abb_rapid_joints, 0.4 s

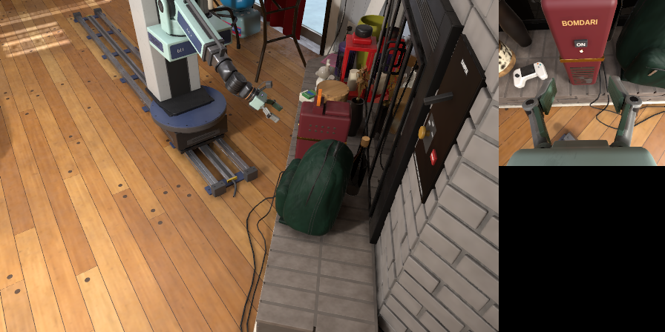R joints 0 67 18 26 62 -40 -84, 650 130 277, 59 57 -57, 69 -72 0, 75. Torso joints 333. Base. Camera 1670 -724 1214, -60 41 -69, 57 82 0
MoveAbsJ [-0.2,67.2,17.8,26.2,62.1,-39.6,-84.0], vmax, fine, tool0;
g_MoveTo 74.9;
Set_torso [333.0];
Set_base [0.0,0.0,0.0];

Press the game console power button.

MoveAbsJ [1.5,67.1,10.4,18.8,62.4,-40.9,-85.3], vmax, fine, tool0;
g_MoveTo 95.8;
Set_base [0.1,0.0,0.0];
